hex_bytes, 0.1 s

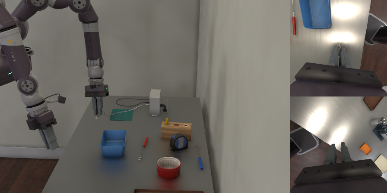R -319 642 1195, 27 96 -8, 68 -25 -69, 18. L -213 713 1631, 4 97 -26, -97 10 21, 10. Base. Camera 817, 0 36 93, 100 0 0

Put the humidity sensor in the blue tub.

800805801800800800CE086B7778227EB71B803FFF800800800
